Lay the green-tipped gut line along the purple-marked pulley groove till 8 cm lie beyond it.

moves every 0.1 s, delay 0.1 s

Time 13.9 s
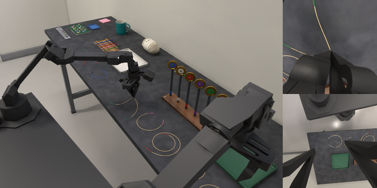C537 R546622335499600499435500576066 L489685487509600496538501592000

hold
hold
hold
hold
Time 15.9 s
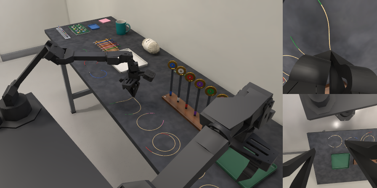C537 R546622335499600499435500576066 L489685487509600496539501592000

hold
hold
hold
hold
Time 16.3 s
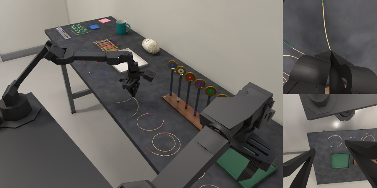C537 R546622335499600499435500576066 L489684487509600496539501592000

hold
hold
hold
hold
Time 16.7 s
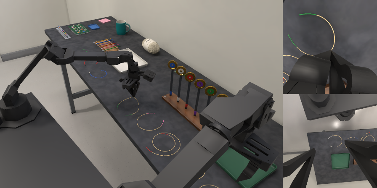C537 R546622335499600499435500576066 L489684487509600496539501592000

hold
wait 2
L504487499500500498500
L504497499500500500500
L504503499500500501500
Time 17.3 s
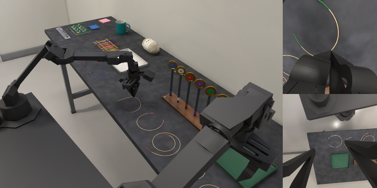C537 R546622335499600499435500576066 L489684487508600496539501592000

L504509499500500501514
L504505499500500500500
L505499499
L506495499
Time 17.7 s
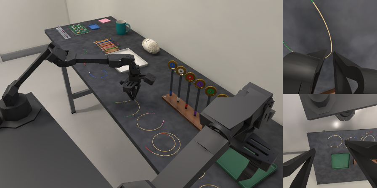C537 R546622335499600499435500576066 L489690487504600495539503592014

hold
hold
L506488499500500497495
L506488499
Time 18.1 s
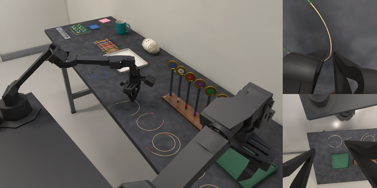C537 R546622335499600499435500576066 L489691487503600495539503592014

hold
hold
hold
hold
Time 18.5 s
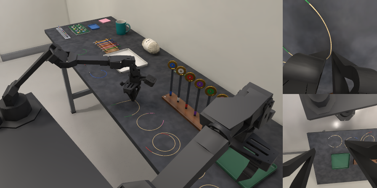C537 R546622335499600499435500576066 L489691487503600495539503592008

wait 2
L506487498501505496500
L508486497501510495500
L509485496501514495500
L509484495501514495500
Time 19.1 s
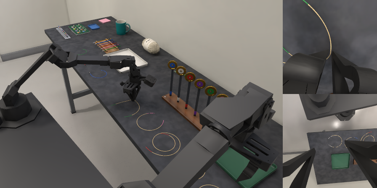C537 R546622335499600499435500576066 L489691487504600495544503590008

L509485495501510495500
L507487495501506496500
hold
hold
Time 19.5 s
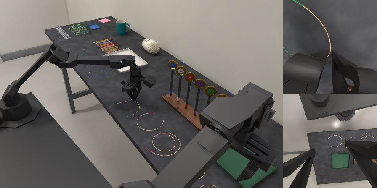C537 R546622335499600499435500576066 L490690487505600495552501585008

hold
L506488497500502497497
hold
L506488497
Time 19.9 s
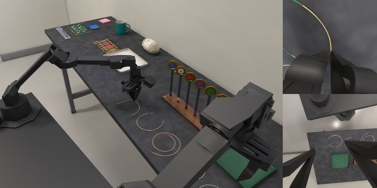C537 R546622335499600499435500576066 L490690487505600496553501585002

hold
hold
hold
hold
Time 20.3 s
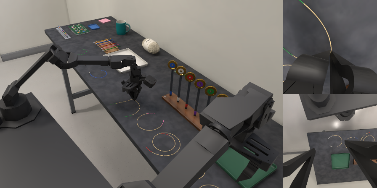C537 R546622335499600499435500576066 L490689487504600496553501585002

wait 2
L504485496
L502480495
L498471493500501496500
L495460491500500495500
L490444488501497492500
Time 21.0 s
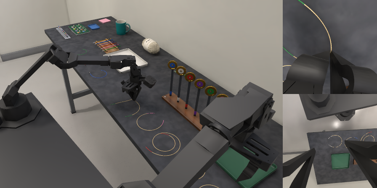C537 R546622335499600499435500576066 L489688486503600495553502585002

L488432486501494488500
L486426485501491484500
L486424484501490480500
L490423482500490474500
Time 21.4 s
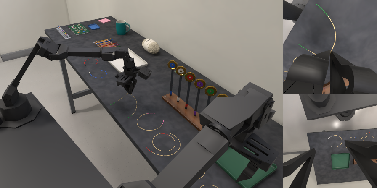C537 R546622335499600499435500576066 L484673482514599497545496589002

L497423479499491469500
L510427474497492466500
L522432471496493465500
L535440469495494465500
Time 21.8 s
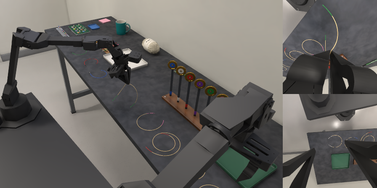C537 R546622335499600499435500576066 L486655476543590498533486593002

L544446468494495465500
L549451469492496466500
L552453470491496466500
L554457471489497467500
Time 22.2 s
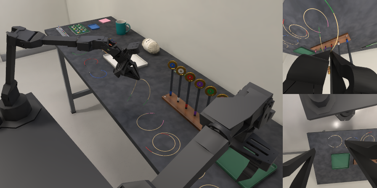C537 R546622335499600499435500576066 L500644467571571496522483596002

L556460471488497468500
L554462472488498469500
L551463474487499470500
L546465477488499472500
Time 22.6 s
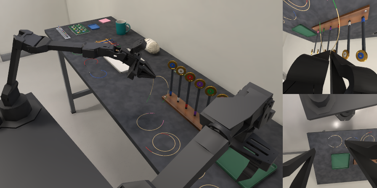C537 R546622335499600499435500576066 L517637460588546492515490598002

L542467481488499474500
L538471486490499477500
L533475490492500481500
L528478494494500485500
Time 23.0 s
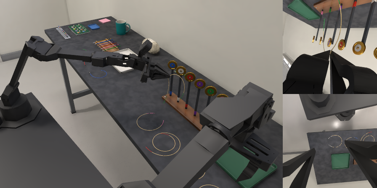C537 R546622335499600499435500576066 L530634455596525489512497599002

L522480497496500488500
L516480499498500490500
L511480500
L507480501499500493500
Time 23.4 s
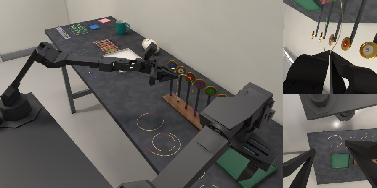C537 R546622335499600499435500576066 L536634454598518488512499599002

hold
hold
L500479502
hold
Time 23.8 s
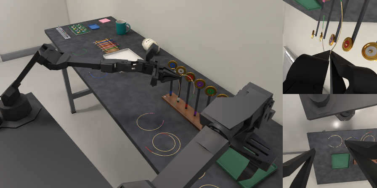C537 R546622335499600499435500576066 L537634454598517488512499599002

hold
hold
hold
hold
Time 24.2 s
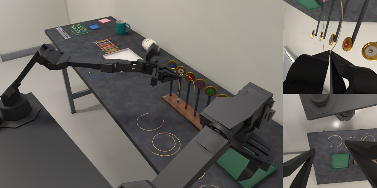C537 R546622335499600499435500576066 L537634454598516488512499599002

hold
hold
hold
hold
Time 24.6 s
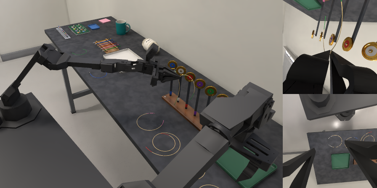C537 R546622335499600499435500576066 L537634454598516488512499599002

hold
L500479502500499496500
hold
hold
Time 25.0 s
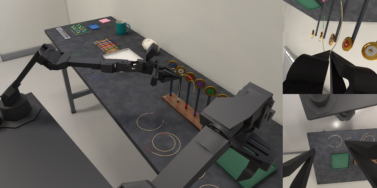C537 R546622335499600499435500576066 L537634454598516488512499599002

hold
hold
hold
hold
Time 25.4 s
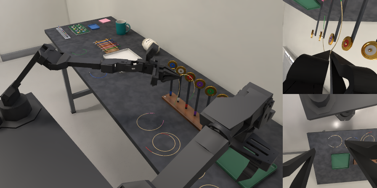C537 R546622335499600499435500576066 L537634455598516489512499599002

hold
L501480500498501495500
L503480500496501495500
L507480500494501494500
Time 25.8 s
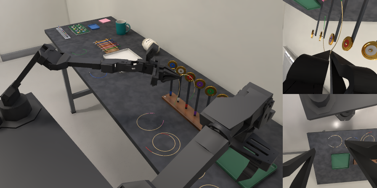C537 R546622335499600499435500576066 L537634454598516488513499599002

L511479502492499493500
L514480502491499492500
L516482503490498491500
L517482503489499490500
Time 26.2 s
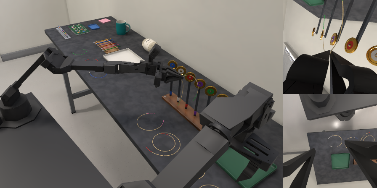C537 R546622335499600499435500576066 L541634453598511487513507599002

L516483503489499489500
L513482503489499489500
L510482504490499490500
L507482504491499490500
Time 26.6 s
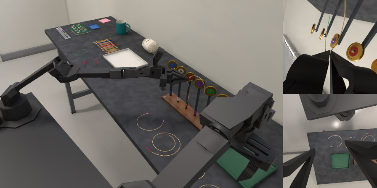C537 R546622335499600499435500576066 L546636452599503486513517598002

L504481505493499491500
L502480505495499492500
L501479505496499493500
hold
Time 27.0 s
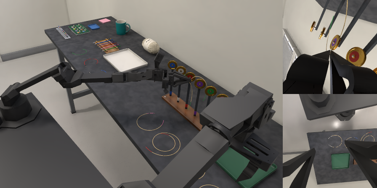C537 R546622335499600499435500576066 L548637452599498486514522597002

hold
hold
hold
hold
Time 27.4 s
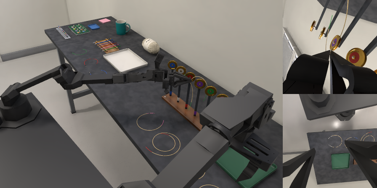C537 R546622335499600499435500576066 L548637452599498486514522596002

hold
hold
hold
hold
